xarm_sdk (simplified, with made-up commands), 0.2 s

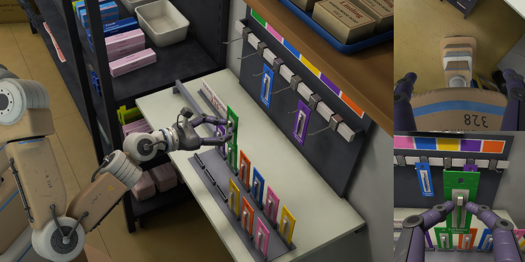R 329 -620 260, 80 -58 -18, -59 -81 0, 15, tips 0 -15 146, 0 17 147. L 283 -26 437, 0 0 -100, 0 -100 0, 126, tips 0 75 146, 0 -74 147. Base. Camera -442 -917 1124, 61 30 -73, 45 -89 1
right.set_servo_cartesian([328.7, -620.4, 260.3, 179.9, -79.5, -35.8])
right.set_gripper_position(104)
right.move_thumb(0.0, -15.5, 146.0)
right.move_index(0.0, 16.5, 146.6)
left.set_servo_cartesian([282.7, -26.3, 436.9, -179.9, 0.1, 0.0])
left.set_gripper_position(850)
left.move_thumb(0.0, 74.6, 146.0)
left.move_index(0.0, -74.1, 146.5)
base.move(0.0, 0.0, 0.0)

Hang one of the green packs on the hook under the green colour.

right.set_servo_cartesian([371.0, -592.3, 265.4, 180.0, -79.4, -36.3])
right.set_gripper_position(3)
right.move_thumb(0.0, -12.2, 144.6)
right.move_index(0.0, 11.1, 144.9)
left.set_servo_cartesian([283.1, -25.9, 436.8, -179.9, 0.2, 0.0])
